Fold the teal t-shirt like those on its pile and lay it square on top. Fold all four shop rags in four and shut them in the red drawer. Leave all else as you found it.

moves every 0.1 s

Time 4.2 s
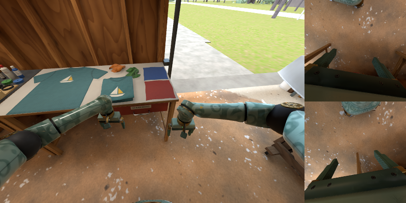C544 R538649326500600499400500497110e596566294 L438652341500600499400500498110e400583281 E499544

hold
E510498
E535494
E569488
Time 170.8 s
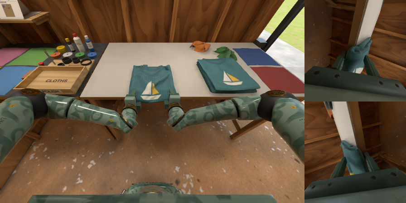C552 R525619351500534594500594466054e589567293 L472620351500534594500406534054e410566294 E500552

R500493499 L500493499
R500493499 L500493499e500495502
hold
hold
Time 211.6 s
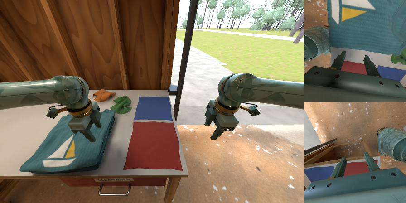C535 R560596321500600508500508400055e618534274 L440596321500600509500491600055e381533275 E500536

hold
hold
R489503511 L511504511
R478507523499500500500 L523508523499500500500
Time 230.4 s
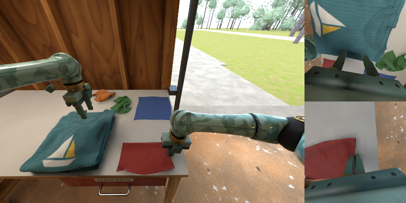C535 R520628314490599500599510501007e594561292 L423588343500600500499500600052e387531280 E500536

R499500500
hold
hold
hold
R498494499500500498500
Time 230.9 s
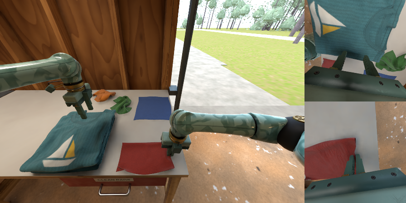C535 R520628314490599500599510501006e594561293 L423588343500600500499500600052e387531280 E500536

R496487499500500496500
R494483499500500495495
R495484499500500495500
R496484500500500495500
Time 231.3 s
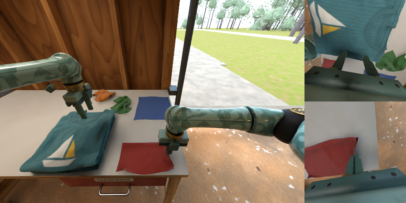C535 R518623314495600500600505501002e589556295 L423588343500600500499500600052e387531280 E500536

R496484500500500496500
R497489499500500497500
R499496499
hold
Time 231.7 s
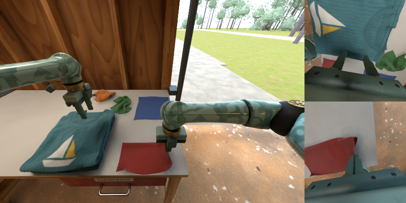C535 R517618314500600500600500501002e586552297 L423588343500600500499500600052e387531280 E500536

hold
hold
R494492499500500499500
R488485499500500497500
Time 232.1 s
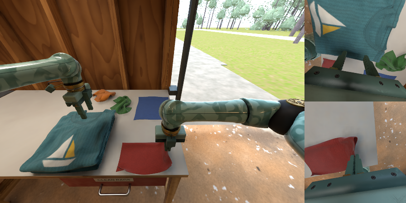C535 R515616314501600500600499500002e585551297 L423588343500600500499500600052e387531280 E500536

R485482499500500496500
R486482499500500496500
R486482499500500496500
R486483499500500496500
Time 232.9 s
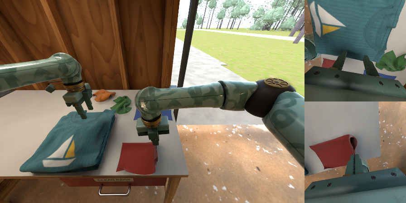C535 R502605314513599500599487501002e567539301 L423588343500600500499500600052e387531280 E500536

R482494499501500496500
R482494499500500496500
R482493499500500496500
R482494499500500496500
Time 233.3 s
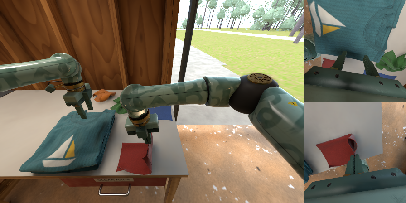C535 R495602314519598500598481500002e556536301 L423588343500600500499500600052e387531280 E500536

R481499499500500494500
R479505499500500493500
R478508498501500492500
R478508498501500492500
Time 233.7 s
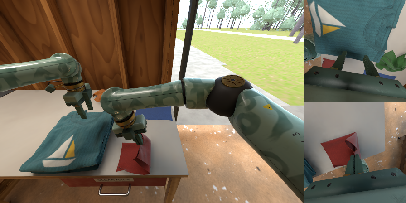C535 R486604314530596500596470500002e541536299 L423588343500600500499500600052e387531280 E500536

R479507499501500492500
R480507499500500493500
R487504499500500496500
R495501499
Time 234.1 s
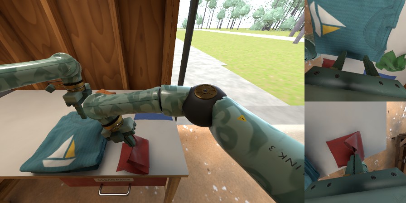C535 R479607314537593500593463500002e527539295 L423588343500600500499500600052e387531280 E500536

hold
R501500499500500500500
hold
hold
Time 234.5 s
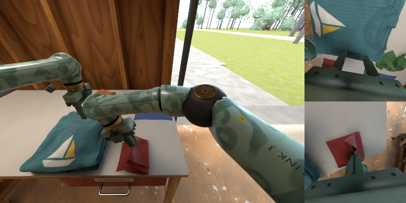C535 R479607313537593500593463500002e527539295 L423588343500600500499500600052e387531280 E500536

hold
hold
hold
R493505500500500502500
R486510500500500505500
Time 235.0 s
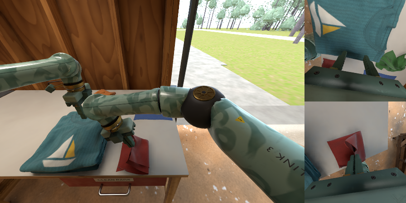C535 R478608314536593500593464500002e526540295 L423588343500600500499500600052e387531280 E500536

R483513499500500506500
R483512499500500507500
R483512499501500507500
R483513499501500507500
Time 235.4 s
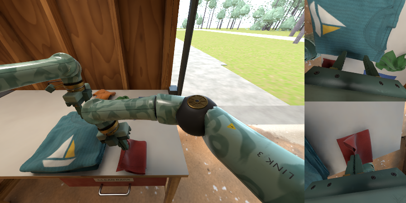C535 R470614313527596500596473500002e524546294 L423588343500600500499500600052e387531280 E500536

R485515499500500507500
R488517499500499507500
R490518499500500508500
R490516499500500507500
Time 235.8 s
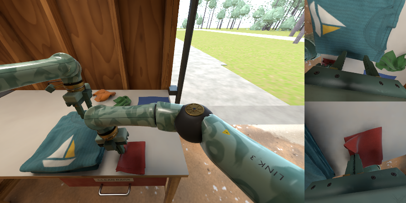C535 R465621313517599500599483500002e524551293 L423588343500600500499500600052e387531280 E500536

R494510500500500505500
hold
hold
hold
hold
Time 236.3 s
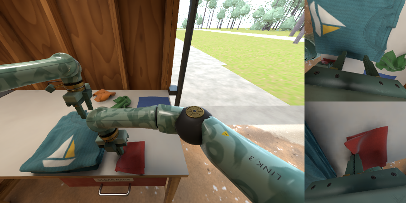C535 R464623313514599500599486501002e525554294 L423588343500600500499500600052e387531280 E500536

hold
R498499500500500501511
R496498500500500502525
R495497499500500502500
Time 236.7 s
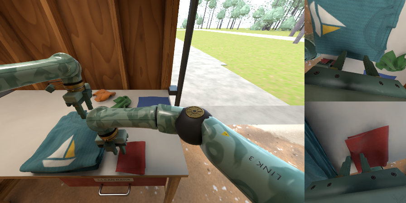C535 R463622313512599500599488500027e525554294 L423588343500600500499500600052e387531280 E500536

R495496499500500503503
R496488500500500504500
R497479501500500506500
R497474502500500507500
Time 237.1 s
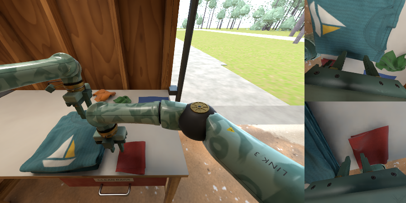C535 R461616314505600500600495500030e527552295 L423588343500600500499500600052e387531280 E500536

R499475503500501507506
R512480510500507505500
R527486518500514502503
R536489523500518500500
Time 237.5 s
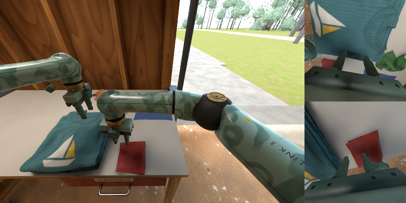C535 R468609319500600500599500487039e536547298 L423588343500600500499500600052e387531280 E500536

R537490523500518500503
R536489523500518500500
R536489523500518500503
R536490523500518499500e527488502
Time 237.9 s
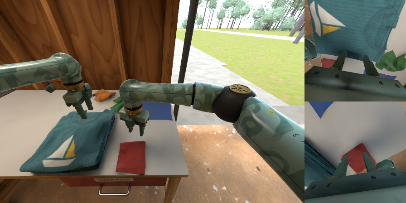C535 R483605329500600501592501462045e549543301 L423588343500600500499500600052e387531280 E500536

R536490523499518499503e524487501
R536489523499518500500
R536489522500518500503
R536490522500518500500
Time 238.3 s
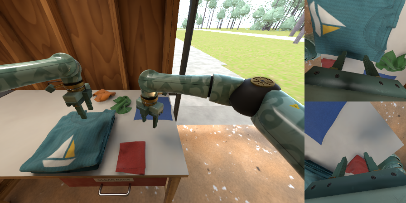C535 R498601338500600500579500439051e559539302 L423588343500600500499500600052e387531280 E500536

R534490521500517500500
R522493514500511499500
hold
hold
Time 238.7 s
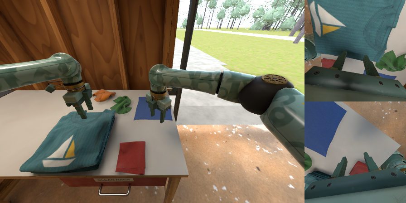C535 R506599343500600500571500429051e564537301 L423588343500600500499500600052e387531280 E500536

hold
R507501503501506501500 L516504502501500500500
R514503506501512501500 L531509505e515499512
R518505507501515501500 L539512507501501500500e522500518
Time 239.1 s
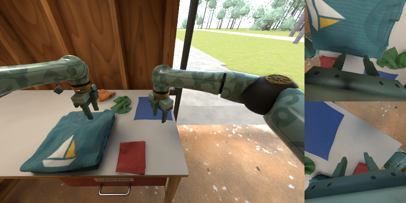C535 R509600345500600501563501422051e566537301 L431591344500600500499500600052e390531283 E500536

R518504507501515500500 L538511508e523501517
R516504507501516500500 L537512507501500500500
R517503507501516500500 L537511506
R517504507500515501500 L538512506501500499500
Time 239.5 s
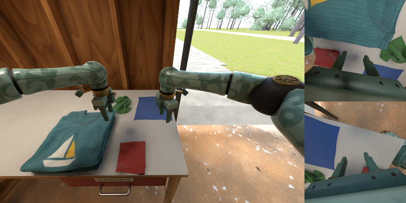C535 R516602348500600502543502410051e570537301 L446596347500600501500499600052e400532290 E500536

R517504507500515501500 L537511507
R517504507501516500500 L537511507502500500500
R517504507501516500500 L537511507502500500500
R517503507501515500500 L538511507
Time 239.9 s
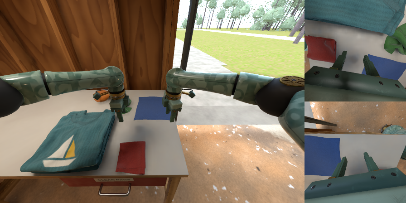C535 R523604351500600503522503402051e574538300 L462601351500600503499497600052e412535296 E500536

R517504507501515500500 L537511507
R517503507501515500500 L537511507501500500500
R516503506501514501500 L535510506502500500500e531506507
R510502504501509501500 L522507503e520502504
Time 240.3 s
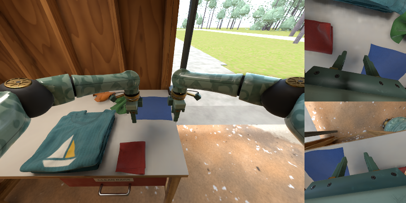C535 R530605354500600504502504400051e578538299 L476605354500600504499496600052e425539300 E500536

R504500501500504500500 L508502501
hold
hold
hold
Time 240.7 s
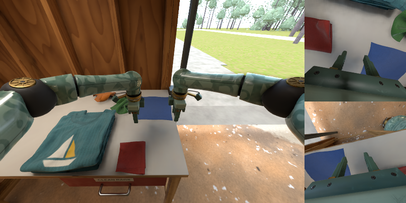C535 R530605354500600504500504400051e578538299 L477606354500600504499496600052e427539301 E500536

hold
hold
R500499499
hold
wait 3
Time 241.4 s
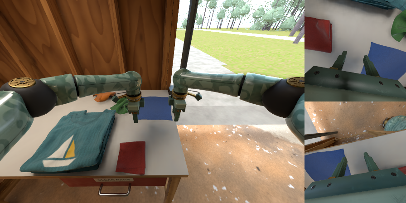C535 R530605354500600504500504400051e578538299 L477606354500600504499496600052e427539301 E500536

B502500500
B505501500
B508501500
B511502500
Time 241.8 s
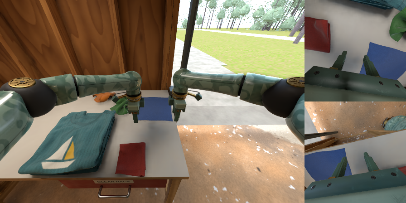C535 R530605354500600504500504400051e578538299 L477606354500600504499496600052e427539301 E500536

B515502500
B517503500
B518503501
B519503501
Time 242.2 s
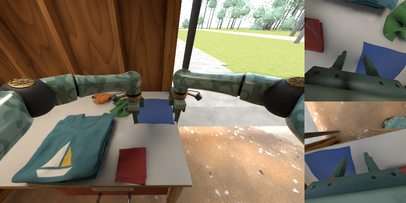C535 R530605354500600504500504400051e578538298 L477606354500600504499496600052e427539300 E500536

R500499499 B520502500
B519502500
B518503500
B516503501
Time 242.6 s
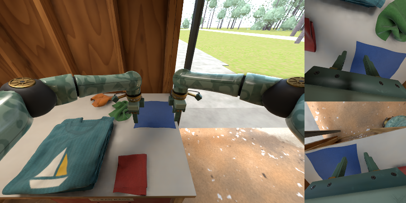C535 R530605354500600504500504400051e578538299 L477606354500600504499496600052e427539300 E500536

B514502500
B511501500
B508501500
B504501500
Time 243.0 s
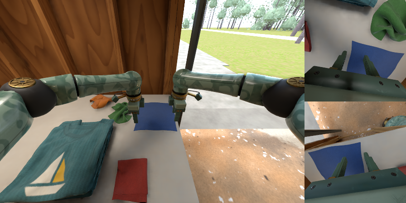C535 R530605354500600504500504400051e578538299 L477606354500600504499496600052e427539300 E500536

hold
hold
hold
hold
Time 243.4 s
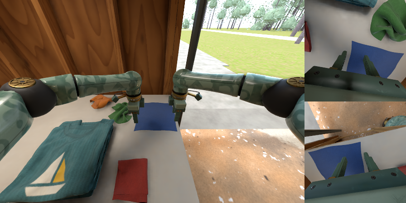C535 R530605354500600504500504400051e578538299 L477606354500600504499496600052e427539301 E500536

hold
hold
hold
R501518498 L500517500
R501537497 L499536501
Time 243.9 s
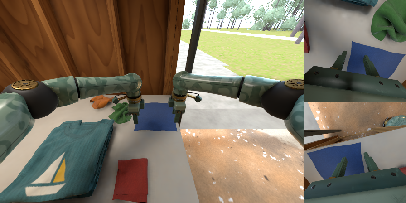C535 R531610354500600504500504400051e578539300 L477610354500600504499496600052e427540301 E500536

R501548497 L499546502
R501544498 L499542502
R501530497 L500529500
R500515498 L500515499
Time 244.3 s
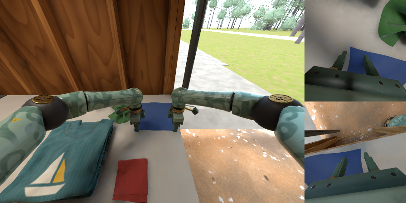C535 R531626353500600504500504400051e578549300 L477625355500600504499496600052e429551301 E500536

R500507500 L500507500
R500507500 L500507500
R500508500 L500507500
R500507499501500500494 L500507499500500500494
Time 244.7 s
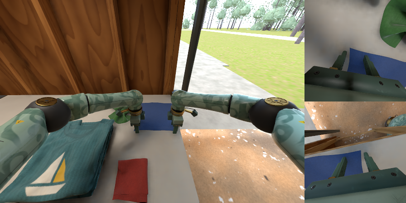C535 R531629353500600504500504400051e577552300 L476627355500600504499496600052e430553301 E500536

R500504501 L500508500
R500504502500500500490 L500508502500500500491
R500504503 L500508505501500500500
R500504504500500500486 L500507507502500500493
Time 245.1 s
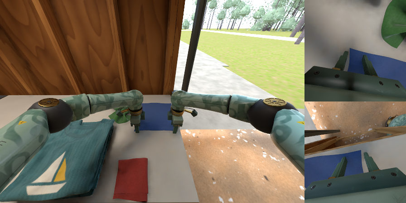C535 R531629354500600504500504400041e577552301 L477628356500600503500497600039e431553302 E500536

R500504505 L500507507
R500504507501500500492 L500507507502500500490
L500507508502499500490
R500503506501500501496 L500507507501499500497
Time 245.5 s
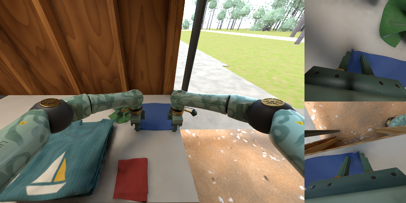C535 R531629355500600504500504400029e576553301 L477628357500600503500497600031e432554303 E500536

R500503507 L500507507
R500503507501500500493 L500507507501500500493
R500503506 L500507505
R500503505501500500496 L499507504501500500497
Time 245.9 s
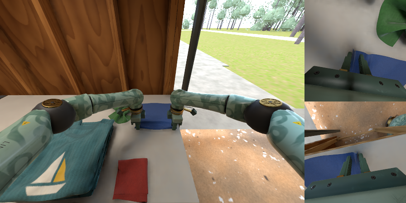C535 R531629356500600504500504400019e575553301 L477627358500600504500496600020e433554302 E500536

R500503505 L499507504
R500503504500500500495 L499507504500500500494
R500503505 L499507505
R500503504500499500497 L499507503500500500497
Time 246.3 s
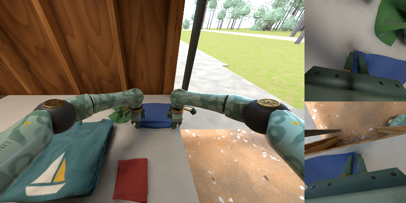C535 R531629358500600504500504400011e574553301 L477627359500600505500495600012e434554302 E500536

L499507504
R500503503500500500496 L499507503499500500495
L499507503
R500503503 L499507502
